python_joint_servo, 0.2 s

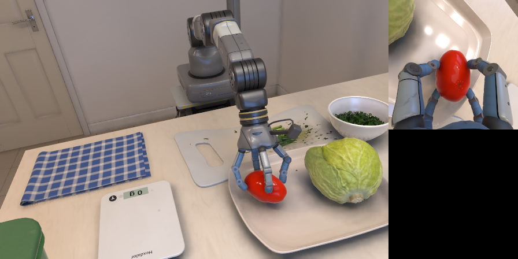R joints 4 68 36 0 50 94, 660 -46 63, 44 -3 -90, -14 -99 -4, 68, tips 0 -40 123, 40 0 123, 0 42 123, -41 0 123. Torso joints 220. Camera 1113 -252 521, -83 13 -53, 23 97 -11
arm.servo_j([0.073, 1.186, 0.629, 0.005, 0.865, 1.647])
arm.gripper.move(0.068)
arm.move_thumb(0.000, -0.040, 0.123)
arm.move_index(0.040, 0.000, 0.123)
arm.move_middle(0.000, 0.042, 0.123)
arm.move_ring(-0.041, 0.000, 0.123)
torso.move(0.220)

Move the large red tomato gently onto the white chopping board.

arm.servo_j([0.075, 1.080, 0.750, 0.006, 0.848, 1.644])
arm.gripper.move(0.053)
arm.move_thumb(0.000, -0.034, 0.122)
arm.move_index(0.030, 0.000, 0.121)
arm.move_middle(0.000, 0.031, 0.122)
arm.move_ring(-0.031, 0.000, 0.122)
